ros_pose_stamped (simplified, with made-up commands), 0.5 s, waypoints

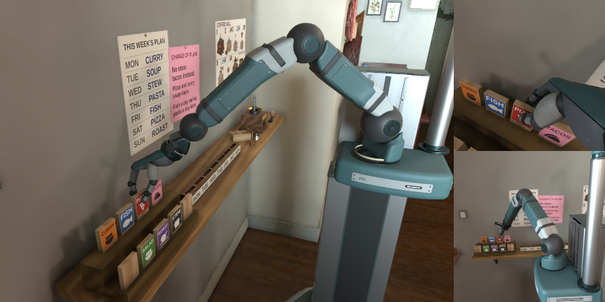R 451 -579 130, 45 0 -89, 0 -100 0, 8, tips 16 35 124, 21 58 125, 4 58 125. Base. Camera 1122 -74 607, -86 -33 -39, -36 93 0
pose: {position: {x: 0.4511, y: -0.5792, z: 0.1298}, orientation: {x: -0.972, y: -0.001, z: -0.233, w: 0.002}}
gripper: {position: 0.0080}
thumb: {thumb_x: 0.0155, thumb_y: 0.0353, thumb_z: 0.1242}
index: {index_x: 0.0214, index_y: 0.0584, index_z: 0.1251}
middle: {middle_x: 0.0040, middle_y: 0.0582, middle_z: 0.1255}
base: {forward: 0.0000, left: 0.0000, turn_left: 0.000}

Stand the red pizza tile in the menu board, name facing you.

pose: {position: {x: 0.4424, y: -0.5644, z: 0.2140}, orientation: {x: -0.973, y: -0.001, z: -0.233, w: 0.001}}
gripper: {position: 0.0000}
thumb: {thumb_x: 0.0162, thumb_y: 0.0433, thumb_z: 0.1220}
index: {index_x: 0.0213, index_y: 0.0539, index_z: 0.1235}
middle: {middle_x: 0.0041, middle_y: 0.0559, middle_z: 0.1241}
